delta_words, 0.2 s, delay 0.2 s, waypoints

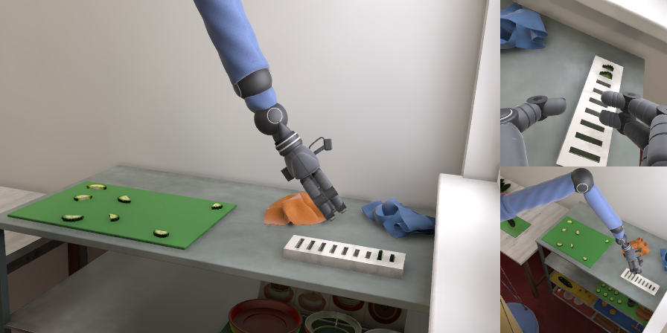R 217 420 1206, 61 78 -17, -5 -17 -98, 46, tips 0 -35 158, 15 33 160, -15 33 160. Base. Camera 515, 1 26 97, 100 -5 0

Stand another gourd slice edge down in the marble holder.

R left 68 up 1 away 62 tipaway 5 ccw 5 tipleft 25 close 1t500501500i500500500m500500500 B499500499
